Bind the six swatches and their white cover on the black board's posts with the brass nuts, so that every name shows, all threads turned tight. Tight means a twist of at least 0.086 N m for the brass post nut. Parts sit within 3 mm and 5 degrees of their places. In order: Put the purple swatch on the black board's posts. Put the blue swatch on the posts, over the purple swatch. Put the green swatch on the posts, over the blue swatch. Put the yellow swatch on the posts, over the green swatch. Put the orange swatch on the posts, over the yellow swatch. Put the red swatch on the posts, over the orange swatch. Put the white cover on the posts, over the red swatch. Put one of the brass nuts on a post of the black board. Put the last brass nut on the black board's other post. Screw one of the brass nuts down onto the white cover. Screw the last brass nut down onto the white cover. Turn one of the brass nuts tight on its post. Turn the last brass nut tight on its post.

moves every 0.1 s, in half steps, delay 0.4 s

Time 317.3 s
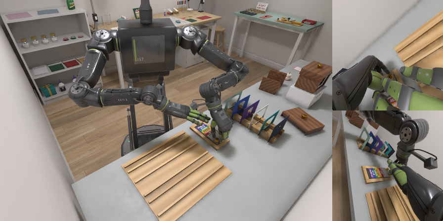C540 R528659416528596496596472495028t556604575i526640601m504653602r482645597l460620588e415622424 L563663400500600500439500579010t515471625i515435625m506457574r491460566l479461560e597623479

R498530504
R499522502
R497516501 L499498502
R497508501m500500501
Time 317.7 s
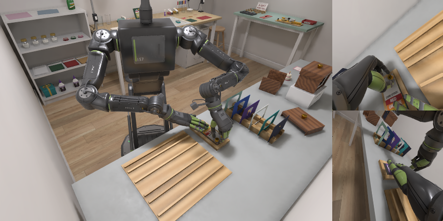C540 R529675423520598501598480504028t556604575i526640601m504653602r482645597l460620588e421628426 L563663400500600500439500579010t515471625i515435625m506457574r491460566l479461560e597623478

Ri501503496m500499502
Ri501503496
Ri501503495r500499501
hold
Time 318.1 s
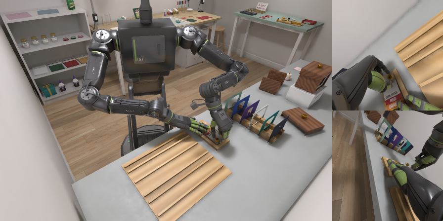C540 R529679423521598501598479504029t556604575i526641600m504654600r482645597l460620588e421630427 L563663400500600500439500579010t515471625i515435625m506457574r491460566l479461560e597623478

Ri500503495m500497503r501499502
Ri500501498 L496496503
Ri500500499m500498502
Rm500497503r500500501 L496496503
Ri500502497
Rm500497504r500499501
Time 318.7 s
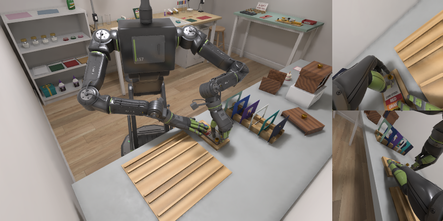C540 R529680423522598501597478504030t556604575i527642599m504655600r482646596l460620588e421631427 L563663400500600500439500579010t515471625i515435625m506457574r491460566l479461560e597623479

Ri500503496
R496504503r500498501 L497498501
R496506503i500503495r499500500 L496500500
R496508503 L490502497
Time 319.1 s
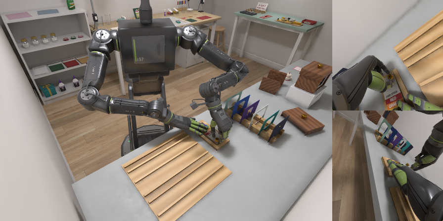C540 R529679423522598501597478504029t556604575i526641600m504654601r483645597l460621588e421631427 L563663400500600500439500579010t515471625i515435625m506457574r491460566l479461560e597623479

R496510503m501497503r500500499 L483500489
R496510500m501497503r500500499 L489498478
Ri501502498m501496504r500499500 L501498467
Ri501502497r500499499 L511498474
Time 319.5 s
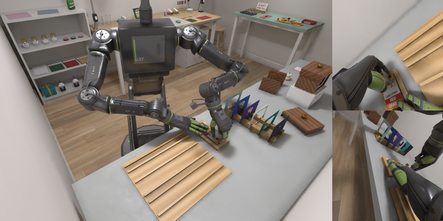C540 R529679423522597500597478504029t556604575i526641600m504654601r482644598l460621588e421631428 L563663400500600500439500579010t515471625i515435625m506457574r491460566l479461560e597623478

R496506503i500500499m500495505r500498500 L514496498
Ri500500499r499500498 L518496518
Rm500495506r499501497 L520498523
Ri500502497r499501497 L521498520t496501500
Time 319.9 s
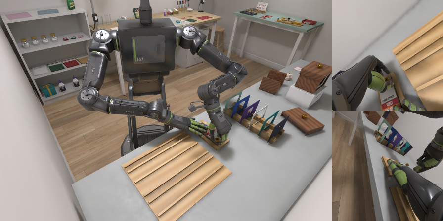C540 R529680423523597500597477504030t556604575i526642599m505655600r483645597l460621588e420631428 L561663395500600500439500579010t515471625i515435625m506457574r491460566l479461560e594624475

Rr500498502 L528500516t493500500e519486521
Ri501502497m500494507r500499503 L514500530t490497499
Ri501502497m500493508r500500502 L484500550t490493498
Ri501502496r500499502 L462498544t496495498
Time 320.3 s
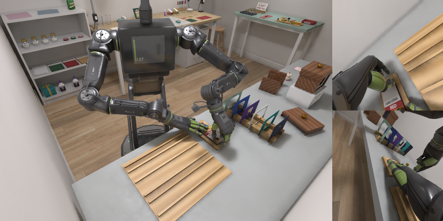C540 R529680423523597501597477504029t556604575i526642599m505655600r482646595l460621588e421631428 L564663396499600499439500579011t521471625i515435625m506457574r491460566l479461560e596623477

Ri501502496m500493508r501498502 L467498512t501499500
Ri501502495m500493508r501498502 L475498487t503500501
Ri501503495m501493508 L476498481
Ri500502497r501498502 L467498481i501504499
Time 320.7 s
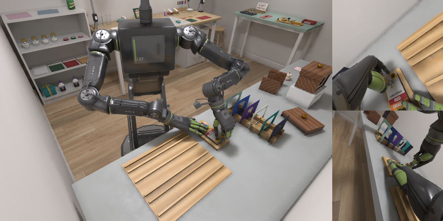C540 R529680423523597501597477504030t556604575i526642599m504655600r482646596l460621588e421631428 L565663403500600499439500579011t513472624i515435625m506456574r491460566l479461560e599622482

Ri500500501m501493507r500498503 L462498483i502509499
Rm500494507 L480498477i502513498
Rm499493507 L518498455i501511498
L537498458i499501500
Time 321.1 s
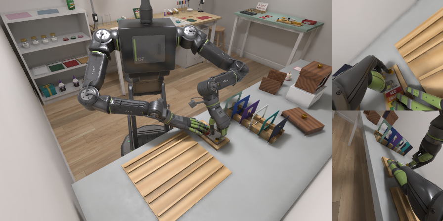C540 R530680423523597501597477504030t556604575i527644596m504654601r482645597l460621588e420631428 L562663404501600500438501578014t514471625i514428626m506456574r491460566l479461560e597623479

Rl500499500 L530498489i499497501
Rm500492508r500498502 L520498514
L519498521
Rm499491509l499504495 L521498520
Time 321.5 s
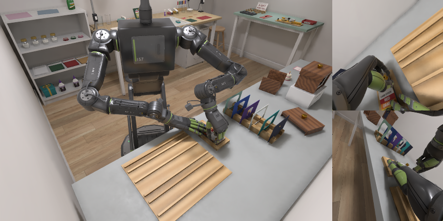C540 R529680423523597501597477504030t556604575i527644596m505655601r482646597l460621588e420631428 L559663397500600500439500579009t515471625i516438625m506456574r491460566l479461560e594624475

Rr500498503 L528498516t493501499
L515500528t490497499
Rr500498502 L484500550t490493498e512496520
Rm501491509r501495505 L462498544t496495499
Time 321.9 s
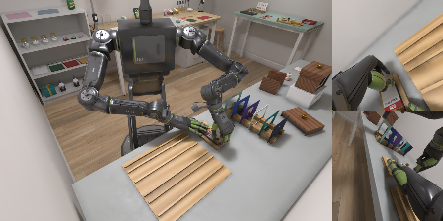C540 R529680423523597501597477505030t556604575i527644597m505654601r482645597l461618591e421631428 L564663396499600499439500579010t521471625i515436626m506456574r491460566l479461560e596623477

Rr501496504 L467496512t501499500
Rm501491509r501499501 L475498487t503500500
Rm501493508 L474498480
R495510502 L467498481i501503499
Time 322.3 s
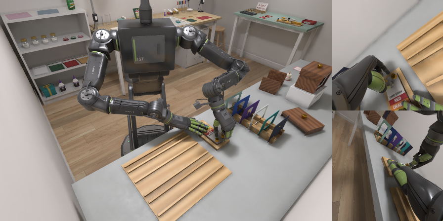C540 R530680423523597500597477504030t556604575i527644597m504653602r482645598l460620588e420631428 L565663403500600500439500579011t513472624i515436626m506456574r491460566l479461560e599622482

L462498483i502508498
Rr500499501 L480498477i502513497
Rr499499501 L518498455i501511497
L537498458i499501500
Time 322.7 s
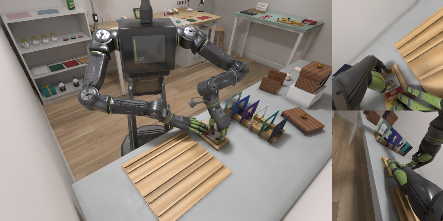C540 R530680423524597500597476504029t556604575i527644597m504653602r482644598l460621588e420631428 L562663403501600500438501578014t514471624i514428627m506456574r491460566l479461560e597623479

L530498489i499497501
L520498514
Rr500498502 L519498521
L522498518
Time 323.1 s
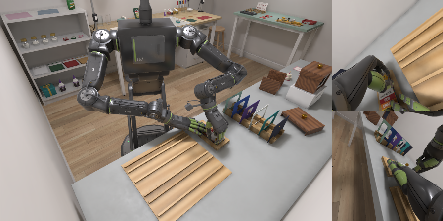C540 R529680423524597501597476504030t556604575i527644597m505654601r483645597l460621588e420631428 L559663397500600500439500579009t515471624i516438624m506456574r491460566l479461560e594624475

L529500517t493500500
Rm500491509 L514500530t491497500
L484500550t490493499e512496520
L462500544t496495499
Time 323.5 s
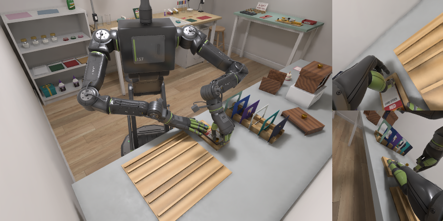C540 R529680423524597501597476504030t556604575i527644597m505654601r482645597l460621588e420631428 L564663396499600499439500579010t520471624i515436625m506456574r491460566l479461560e596623477

Rm500491509 L467498512t501499500
L475498487t503500500
L474498480
Rm501491508 L468496479i501503500
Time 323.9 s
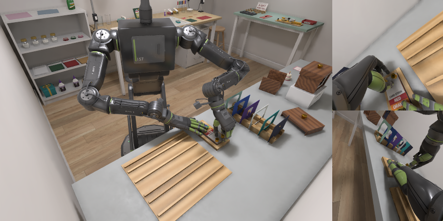C540 R530680423523597501597477504030t556604575i527644597m504654602r482645597l460621588e421631428 L565663403500600500439500579011t513472625i515436625m506456574r491460566l479461560e599622482

L462498483i501508499
L480498477i502512499
Rm500492509 L517498457i501511498
Rm500492509 L537498458i500501500
